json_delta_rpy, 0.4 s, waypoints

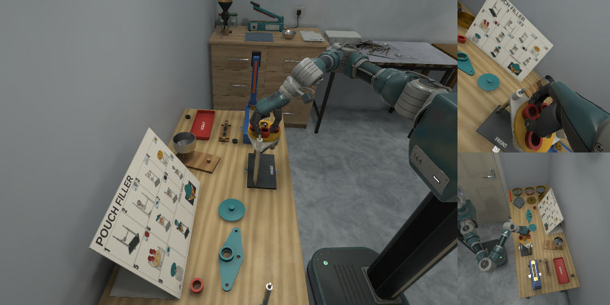R 490 -235 236, 1 -1 -100, 100 1 1, 29, tips 15 25 124, 24 68 125, 6 70 125, -10 42 56, -22 42 51. Base. Camera 639 461 734, -3 -76 -65, -100 3 0

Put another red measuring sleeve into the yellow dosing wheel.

{"arm": {"position": {"x": 1.2, "y": 0.0, "z": -5.7}, "grip": 0.14, "thumb": {"thumb_x": 1.3, "thumb_y": 13.3, "thumb_z": -3.0}, "index": {"index_x": -1.1, "index_y": -7.7, "index_z": -1.9}, "middle": {"middle_x": 0.8, "middle_y": -5.6, "middle_z": -1.6}, "ring": {"ring_x": 0.2, "ring_y": -0.1, "ring_z": 0.2}, "little": {"little_x": 0.6, "little_y": -0.7, "little_z": 0.2}}}
